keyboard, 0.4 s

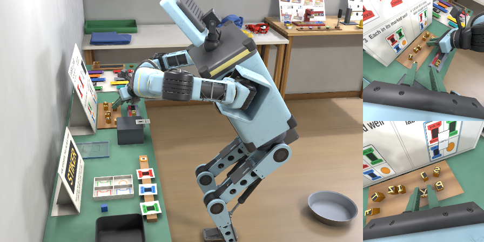R -309 837 1786, -70 72 -2, -3 0 100, 19. L -228 732 1610, -39 68 62, 85 0 53, 33. Base. Camera 1672, 1 46 89, 100 -2 0

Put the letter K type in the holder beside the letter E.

R> r22 x19
